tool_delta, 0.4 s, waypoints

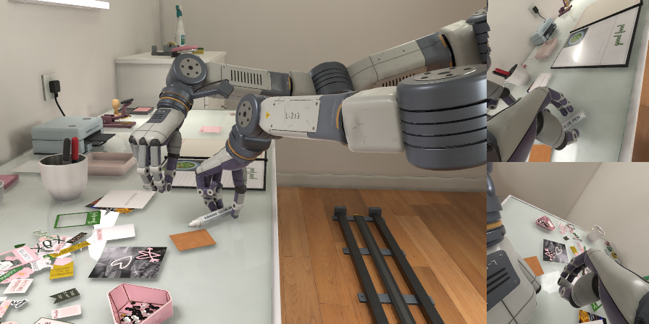R -145 271 764, 2 99 -14, -47 -12 -88, 11, tips 15 33 124, 24 59 125, 6 59 125, -10 42 56, -22 41 51. L -32 333 800, 0 100 0, 73 0 -69, 33, tips 15 -23 125, 24 -71 125, 6 -71 125, -10 -40 66, -21 -39 60. Camera 351, 0 29 96, 100 -1 0

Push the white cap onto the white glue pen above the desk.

R500500500500500500489t502515495i498491498m500493497r500500500l500500500 L500500504500500500493t500494500i500504500m500505500r500500499l500500499
